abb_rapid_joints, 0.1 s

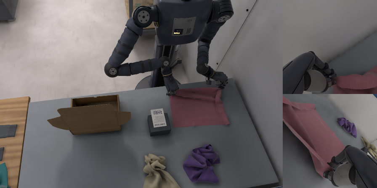R joints 40 39 -94 134 -4 -82 78, 333 -56 48, 8 2 -100, 94 33 8, 0, tips 17 42 124, 22 52 126, 7 47 125, -13 47 122, -27 49 109. L joints -18 5 -23 123 -62 -103 92, 338 282 47, 23 31 -93, -12 -93 -34, 0, tips 16 -41 125, 23 -52 126, 4 -49 124, -12 -47 122, -27 -49 109. Torso joints 799. Base. Camera 956 -385 1196, -48 10 -87, 15 99 3
T_ROB_R: MoveAbsJ [39.9,39.3,-94.4,133.6,-3.7,-82.0,78.4], vmax, fine, tool0;
T_ROB_R: g_MoveTo 0.0;
T_ROB_R: Set_thumb [17.3,42.4,124.2];
T_ROB_R: Set_index [22.3,52.2,126.2];
T_ROB_R: Set_middle [7.3,47.0,125.3];
T_ROB_R: Set_ring [-12.7,46.6,122.0];
T_ROB_R: Set_little [-27.2,48.9,109.3];
T_ROB_L: MoveAbsJ [-17.7,5.3,-23.2,123.2,-61.8,-102.7,92.2], vmax, fine, tool0;
T_ROB_L: g_MoveTo 0.0;
T_ROB_L: Set_thumb [15.7,-40.6,125.0];
T_ROB_L: Set_index [22.9,-52.3,126.3];
T_ROB_L: Set_middle [3.8,-48.9,124.3];
T_ROB_L: Set_ring [-12.5,-46.8,122.0];
T_ROB_L: Set_little [-27.4,-49.1,109.3];
Set_torso [798.7];
Set_base [0.0,0.0,0.0];

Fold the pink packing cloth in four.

T_ROB_R: MoveAbsJ [39.5,39.0,-94.4,133.5,-4.1,-82.6,78.7], vmax, fine, tool0;
T_ROB_R: Set_thumb [19.5,75.4,106.3];
T_ROB_R: Set_index [18.8,30.8,116.0];
T_ROB_R: Set_middle [4.8,38.3,120.4];
T_ROB_R: Set_ring [-12.7,47.0,121.9];
T_ROB_R: Set_little [-27.1,49.1,109.3];
T_ROB_L: MoveAbsJ [-17.9,5.4,-23.1,123.2,-61.7,-102.5,92.4], vmax, fine, tool0;
T_ROB_L: Set_thumb [19.6,-76.4,106.3];
T_ROB_L: Set_index [18.3,-29.9,115.8];
T_ROB_L: Set_middle [4.7,-41.6,120.4];
T_ROB_L: Set_ring [-12.5,-47.6,122.0];
T_ROB_L: Set_little [-27.1,-49.3,109.2];
Set_base [-0.1,0.0,0.0];
